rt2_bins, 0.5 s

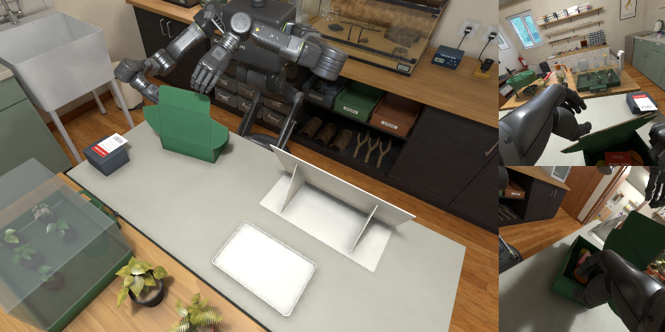R 512 -130 912, -8 19 -98, -13 97 20, 25, tips 15 27 124, 24 67 125, 6 67 125, -10 40 66, -21 39 59. L 546 76 1135, 30 -39 -87, -95 -21 -23, 26, tips 15 -26 125, 21 -67 125, 4 -67 126, -13 -68 122, -28 -69 109. Base. Camera 1176 644 1660, -58 -34 -75, -52 86 1

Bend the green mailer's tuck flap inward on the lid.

0 127 133 98 122 121 130 205 128 132 127 128 125 127 128 126 127 128 128 128 128 128 128 125 74 113 154 118 128 186 128 128 128 128 128 128 128 128 128 128 128 128 128 128 128 128 128 128
